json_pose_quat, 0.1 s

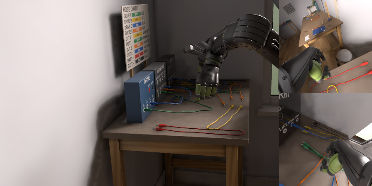R 481 -341 68, 19 -3 -98, -18 -98 0, 13, tips 18 27 106, 18 67 108, 7 43 74, -10 40 66, -22 39 59. L 399 282 137, 24 0 -97, 1 -100 0, 9, tips 18 -30 107, 18 -64 108, 7 -43 74, -10 -40 66, -21 -39 59. Base. Camera 201 1483 504, 32 -91 -26, -95 -32 -7
{"right": {"position": [0.481, -0.341, 0.068], "rotation": [0.007, 0.991, -0.090, 0.096], "gripper": 0.013, "thumb": [0.018, 0.027, 0.106], "index": [0.018, 0.067, 0.108], "middle": [0.007, 0.043, 0.074], "ring": [-0.010, 0.040, 0.066], "little": [-0.022, 0.039, 0.059]}, "left": {"position": [0.399, 0.282, 0.137], "rotation": [0.000, 0.993, 0.004, 0.121], "gripper": 0.009, "thumb": [0.018, -0.030, 0.107], "index": [0.018, -0.064, 0.108], "middle": [0.007, -0.043, 0.074], "ring": [-0.010, -0.040, 0.066], "little": [-0.021, -0.039, 0.059]}, "base": [0.000, 0.000, 0.000]}

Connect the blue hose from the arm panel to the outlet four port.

{"right": {"position": [0.464, -0.356, 0.054], "rotation": [0.010, 0.990, -0.109, 0.089], "thumb": [0.017, 0.027, 0.106], "middle": [0.007, 0.044, 0.074], "little": [-0.021, 0.039, 0.060]}, "left": {"thumb": [0.017, -0.029, 0.106], "index": [0.017, -0.064, 0.108], "middle": [0.006, -0.044, 0.073]}}
